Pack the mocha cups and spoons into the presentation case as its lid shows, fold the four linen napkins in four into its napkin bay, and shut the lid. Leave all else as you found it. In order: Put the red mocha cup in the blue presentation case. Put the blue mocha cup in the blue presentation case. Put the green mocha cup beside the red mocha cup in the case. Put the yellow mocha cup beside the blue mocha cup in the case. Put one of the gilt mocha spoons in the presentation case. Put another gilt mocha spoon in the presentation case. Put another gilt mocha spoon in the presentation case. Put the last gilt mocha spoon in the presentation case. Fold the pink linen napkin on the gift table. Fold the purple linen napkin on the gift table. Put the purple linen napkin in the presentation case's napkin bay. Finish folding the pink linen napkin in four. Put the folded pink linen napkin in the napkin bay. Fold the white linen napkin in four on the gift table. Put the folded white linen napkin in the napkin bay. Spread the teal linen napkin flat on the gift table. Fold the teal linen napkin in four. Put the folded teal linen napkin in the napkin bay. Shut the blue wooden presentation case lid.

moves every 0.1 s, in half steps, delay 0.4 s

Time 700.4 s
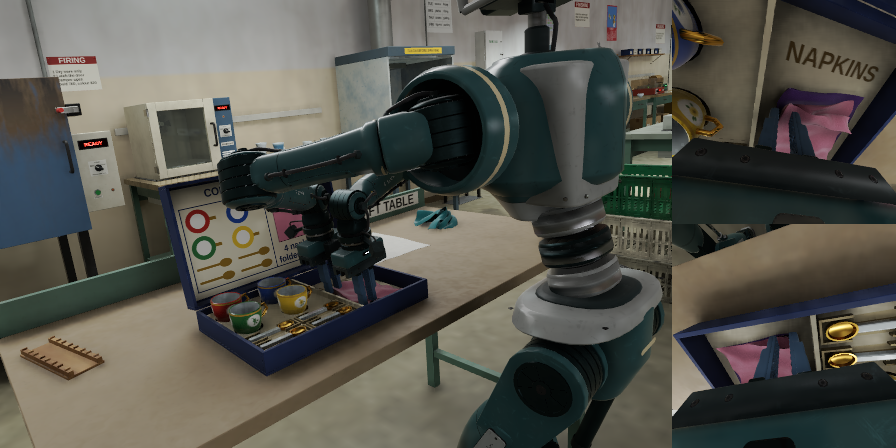C514 R509602497510599507424512436016e557525541 L492602518513599504576488564016e463524447

R518464516495500506500 L518464516494500508500e508474536
R525466523494500505500 L525468523492500507500
R530472527494500505500 L530472527494500505500
R533478529496500505500 L533476529
R531482528498500503500 L531480528498500503500
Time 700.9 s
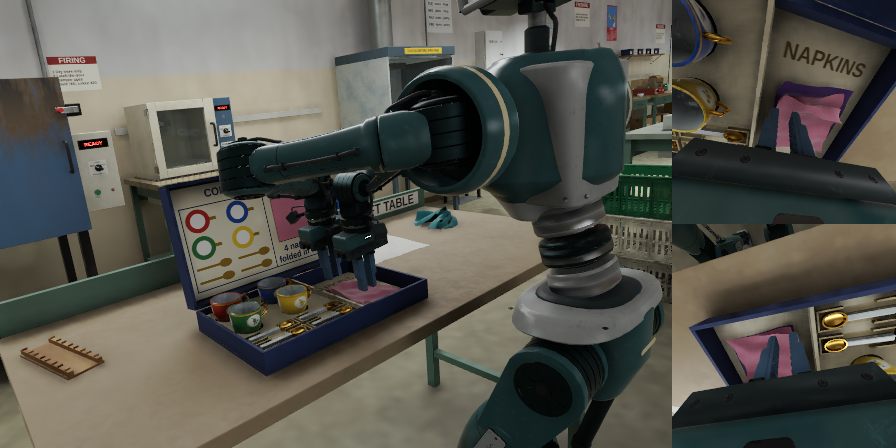C514 R510594498506600503424507435016e559521547 L493594519509600500576493565016e463520450

R523488522 L525486523
R515492516 L517492515499500502500
R507496508500500500500 L507496508
hold
hold
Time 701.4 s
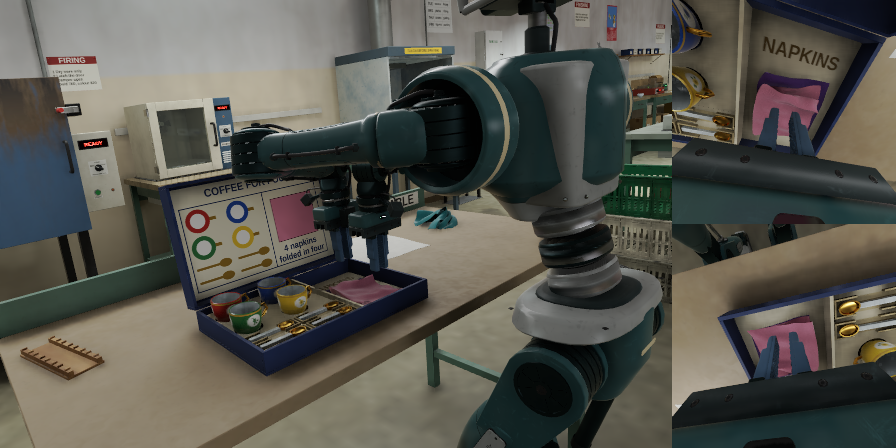C514 R518587505501600499424501435016e568516558 L500587526505600496576499565016e467515461

hold
R509498502 L504504498
R517496500 L510510497
R530492503502500501500 L518518496
R542490504 L524522495
R548490508502500501500 L525528493
